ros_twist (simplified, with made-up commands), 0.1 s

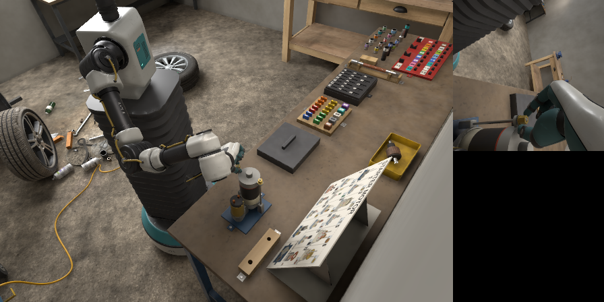R 494 -316 204, 37 29 -89, -41 90 12, 6, tips 15 31 125, 16 61 126, 6 43 74, -10 40 66, -21 39 59. Base. Camera 684 -927 970, -23 64 -73, 97 24 -10

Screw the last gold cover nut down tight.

twist: {linear: {x: 0.008, y: 0.001, z: 0.001}, angular: {x: 0.00, y: 0.00, z: -0.05}}
gripper: {position: 0.000}
thumb: {thumb_x: 0.000, thumb_y: 0.030, thumb_z: -0.002}
index: {index_x: 0.010, index_y: -0.037, index_z: 0.002}
middle: {middle_x: 0.000, middle_y: 0.000, middle_z: 0.000}
ring: {ring_x: 0.000, ring_y: 0.000, ring_z: 0.000}
little: {little_x: 0.000, little_y: 0.000, little_z: 0.000}
cmd_vel: {linear: {x: 0.000, y: 0.000}, angular: {z: 0.00}}
